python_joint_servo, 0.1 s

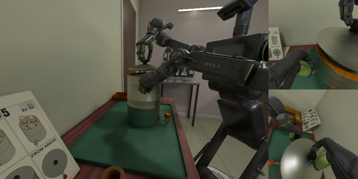R joints 121 44 -100 102 93 -65 36, 513 -131 371, 0 0 -100, 90 43 0, 28, tips 15 24 124, 23 66 124, 6 69 125, -10 43 56, -22 41 51. L joints 70 30 -69 94 67 -53 57, 545 -27 220, -15 -55 -82, -96 27 0, 0, tips 15 -36 125, 16 -58 126, 7 -43 74, -10 -40 66, -22 -39 59. Torso joints 470. Base. Camera 766 503 359, -28 -93 -23, -96 28 1
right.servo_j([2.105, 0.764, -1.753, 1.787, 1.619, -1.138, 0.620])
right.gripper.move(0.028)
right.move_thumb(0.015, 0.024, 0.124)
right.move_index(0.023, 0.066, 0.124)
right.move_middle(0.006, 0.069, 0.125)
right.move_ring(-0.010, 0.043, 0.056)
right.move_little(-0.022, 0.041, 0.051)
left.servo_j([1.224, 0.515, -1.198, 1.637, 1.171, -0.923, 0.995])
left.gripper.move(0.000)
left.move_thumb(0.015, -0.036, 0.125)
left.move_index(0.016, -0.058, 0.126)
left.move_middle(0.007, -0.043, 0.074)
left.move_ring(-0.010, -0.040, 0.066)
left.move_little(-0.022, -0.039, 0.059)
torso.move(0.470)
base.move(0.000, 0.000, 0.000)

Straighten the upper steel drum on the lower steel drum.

right.servo_j([2.100, 0.770, -1.755, 1.793, 1.612, -1.133, 0.621])
right.gripper.move(0.014)
right.move_thumb(0.017, 0.052, 0.115)
right.move_index(0.022, 0.056, 0.122)
right.move_middle(0.006, 0.053, 0.119)
right.move_little(-0.021, 0.041, 0.052)
left.move_middle(0.007, -0.044, 0.073)
left.move_little(-0.021, -0.039, 0.060)
